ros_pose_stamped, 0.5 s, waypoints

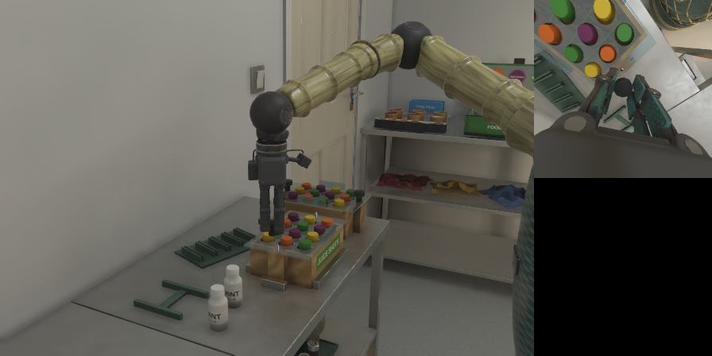R 661 -135 977, 0 1 -100, -35 94 0, 27. Base. Camera 316 845 1399, 33 -90 -30, -94 -34 -1
pose: {position: {x: 0.6608, y: -0.1354, z: 0.9773}, orientation: {x: -0.179, y: 0.984, z: 0.003, w: 0.001}}
gripper: {position: 0.0266}
base: {forward: 0.0000, left: 0.0000, turn_left: 0.000}

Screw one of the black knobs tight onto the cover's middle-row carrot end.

pose: {position: {x: 0.6519, y: -0.1452, z: 0.9631}, orientation: {x: -0.335, y: 0.942, z: 0.003, w: 0.001}}
gripper: {position: 0.0203}
base: {forward: -0.0001, left: 0.0000, turn_left: 0.000}
